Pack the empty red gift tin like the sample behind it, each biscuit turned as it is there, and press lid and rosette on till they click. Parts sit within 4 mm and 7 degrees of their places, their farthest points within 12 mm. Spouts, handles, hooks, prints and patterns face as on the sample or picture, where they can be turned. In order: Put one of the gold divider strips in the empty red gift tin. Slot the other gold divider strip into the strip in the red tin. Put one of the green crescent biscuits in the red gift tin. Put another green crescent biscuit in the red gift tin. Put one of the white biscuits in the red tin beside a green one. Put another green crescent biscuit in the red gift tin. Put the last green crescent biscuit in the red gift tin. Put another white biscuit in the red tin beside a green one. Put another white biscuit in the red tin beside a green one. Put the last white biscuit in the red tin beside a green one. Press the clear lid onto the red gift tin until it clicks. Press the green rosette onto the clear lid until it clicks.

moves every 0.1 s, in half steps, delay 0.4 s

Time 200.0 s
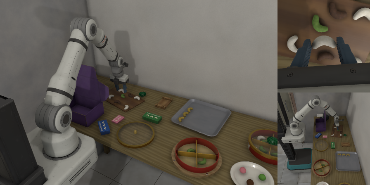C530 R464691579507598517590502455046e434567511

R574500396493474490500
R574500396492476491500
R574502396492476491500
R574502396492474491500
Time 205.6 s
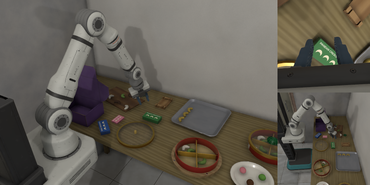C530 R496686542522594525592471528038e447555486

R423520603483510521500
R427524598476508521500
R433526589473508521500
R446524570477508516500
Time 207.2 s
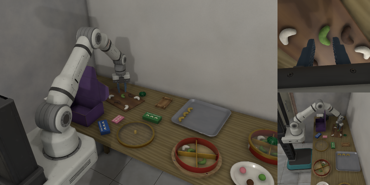C530 R463697590500600500599500515032e436581521

R500498500
hold
R498508501
R498524501500502500500
R498532501
R500530500500502500500
R499526498
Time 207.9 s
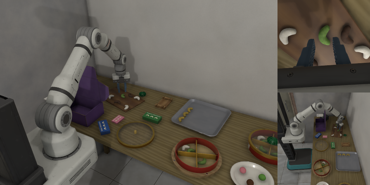C530 R463697589500600500599500515032e436581521

R500524500
R500518500
hold
hold
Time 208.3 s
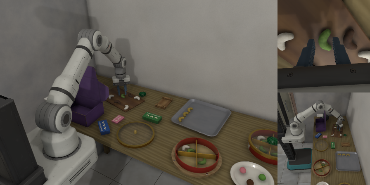C530 R462703589500600500599500513032e437584523

hold
R500500500500500500497
R500500500500500500496
hold
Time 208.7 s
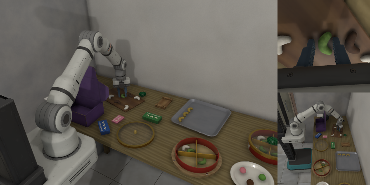C530 R462705589500600500599500514032e437586524

R500500500500500500497
hold
R500500500500500500497
hold
R500498500500500500497
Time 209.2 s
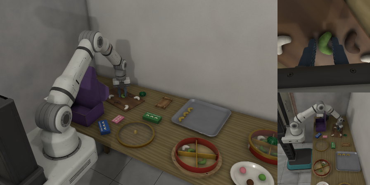C530 R462706590500600500599500514028e437586524

hold
hold
R499500498500500500496
R499500498500500500509
hold
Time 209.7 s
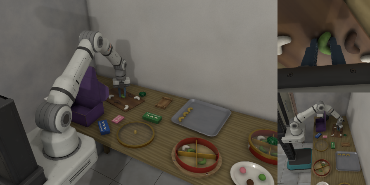C530 R462706590500600500599500514021e437586524

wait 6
R500500500
hold
hold
R500476500
R502454496502500499500
R510446483508498497500
R522454465515496494500
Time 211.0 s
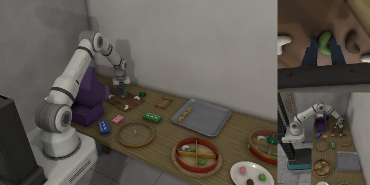C530 R462706590500600500599500514021e437586524

R540462441522494490500
R555470417526492485500
R563478401524492481500
R569484395520492479500
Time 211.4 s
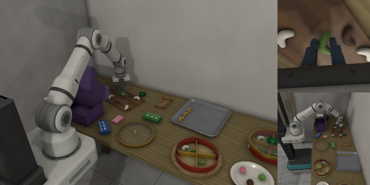C530 R463699588501600502599499514021e436580520

R567490392512492482500
R566492387503492486500
R566496387495492489500
R566498387490492492500
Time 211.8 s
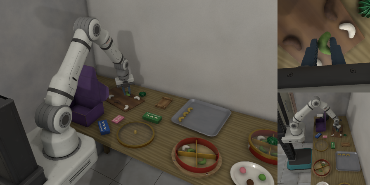C530 R475692570511597521597485518021e440563502

R566498384488492493500
R566500384488492496500
R565502383488492496500
R565502386488492496500
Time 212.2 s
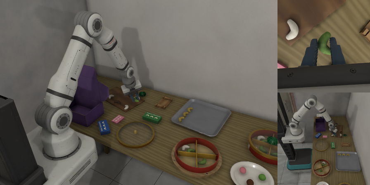C530 R487690550518595525594476523021e444558493

R565502386489492495500
R565502383489492495500
R565502383488492493500
R566502384488492493500
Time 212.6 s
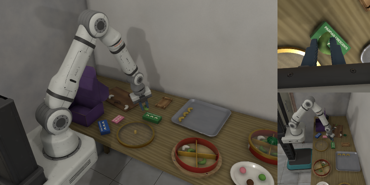C530 R500690526520596519592475531021e451555482

R566504384489492495500
R566506384489492498500
R564506384488492501500
R565506386488490503500
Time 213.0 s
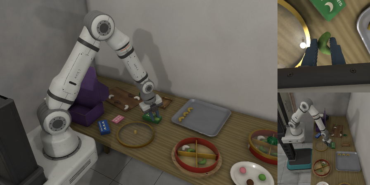C530 R515691499523597512588474539021e460554468

R562506385490490510500
R560508386489492515500
R555508390490492521500
R551510397492492524500
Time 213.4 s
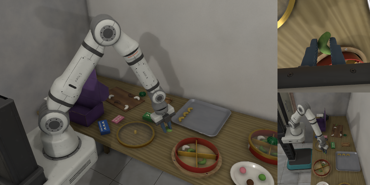C530 R527692478523597507586476546021e465556460

R541510419496492522500
R528508442497494517500
R514504471
R503502491499500503500
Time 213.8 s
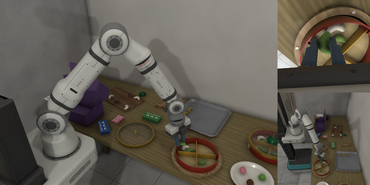C530 R540694452510599501584490554021e477564446

hold
hold
hold
hold
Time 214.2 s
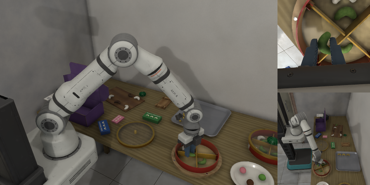C530 R546695441500600500583500556021e481569442

R499518503500506500500
R501536504500510500500
R501546504
R501540502
R500532500
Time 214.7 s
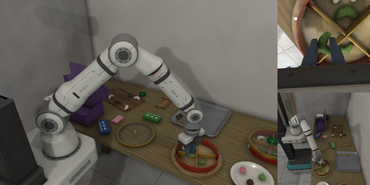C530 R546695441500600500583500556021e481569442

R500524500500502500510
R500514500500502500507
hold
hold
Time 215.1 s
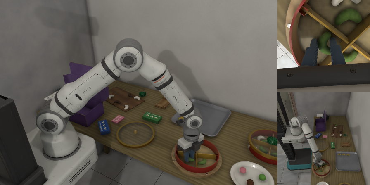C530 R545704442500600500585500552021e485573442

hold
hold
R500494500
R500470500
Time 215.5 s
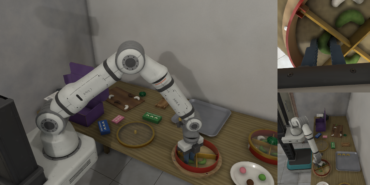C530 R546707442500600500586500552021e487575442

R500446500
R496440505
R490450514501500497500
R478462535500502493500
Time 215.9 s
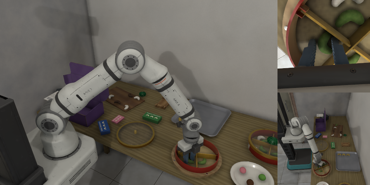C530 R546705442500600500586500552028e486574442

R463470556502504489500
R448478579503504486500
R439486595504504485500
R433490604505506487500
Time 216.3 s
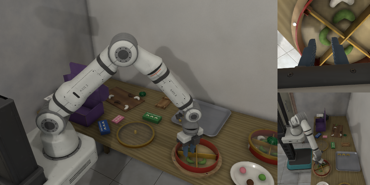C530 R544694445503600500586498551028e479566444

R431492605507506488504
R430496603508506490500
R428498604508504494500
R428498604509504499500
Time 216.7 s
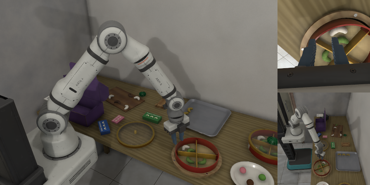C530 R533691461512599502587489549028e471559450

R430498606508506502500
R428500604507506503500
R428502604508504504500
R427502606508504504500
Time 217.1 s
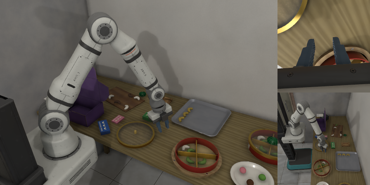C530 R519690483518598506587481545032e462554461

R427502606508504504500
R427504606506504505500
R428504604507506507500
R428504604507506507500
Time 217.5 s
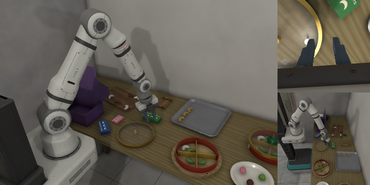C530 R502690507517598511590480540032e453552474

R427504606506504505500
R427504606505504507500
R427504606505504507500
R428506604505506507500
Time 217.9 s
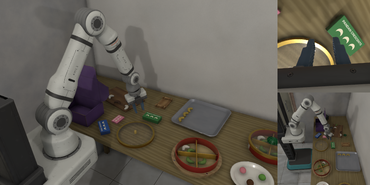C530 R489690526514598514592481536032e447553482

R428506604505506507500
R428506604503504508500
R427506603500504507500
R426506601497506507500
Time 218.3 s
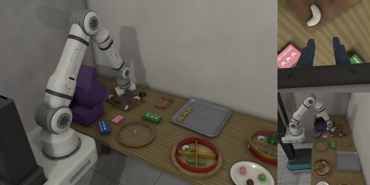C530 R472692551511598517594484531032e438557496

R426506601494506509500
R426508601491504508500
R427510598488504508500
R431510593486504507500
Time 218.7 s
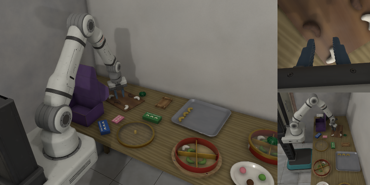C530 R457693572507598516595489528032e431563507

R435508586486506507500
R450508568489504505500
R462508548492502503500
R481504525
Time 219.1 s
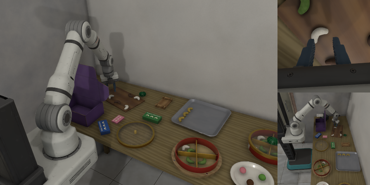C530 R442695593502600507597496525032e424575520

R494502509498500501500
hold
hold
R500514500
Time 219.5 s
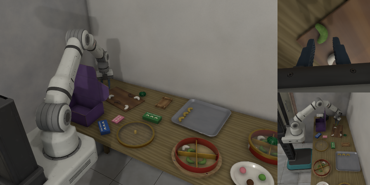C530 R434697603500600500597500523032e421584527

R500528500
R501532502
R501526502
R502524499
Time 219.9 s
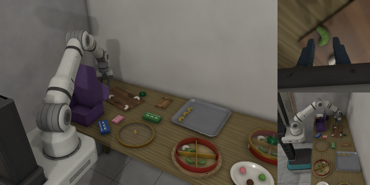C530 R433698604500600500597500523032e421586528

R501522497
R500514500
hold
hold
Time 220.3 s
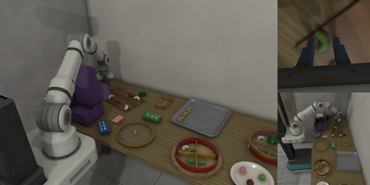C530 R434703604500600500597500523032e421589530

R500498500500500500497
R500498500500500500496
hold
R500500500500500500497
hold
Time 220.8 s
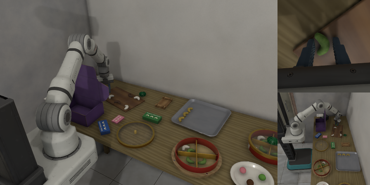C530 R434706604500600500597500523032e421591531

R499500498500500500497
hold
R500500500500500500497
hold
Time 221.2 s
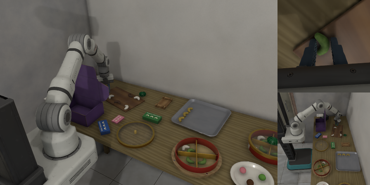C530 R434706604500600500597500523025e421591531

hold
R502500499500500500496
R502500499500500500509
hold
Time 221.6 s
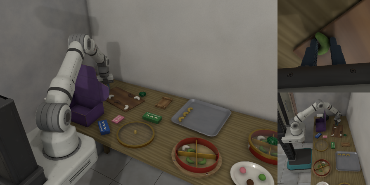C530 R434706604500600500597500523021e421591531

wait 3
R499476498
R502454496502500499500
R514446485508498497500
R530454470514498495500
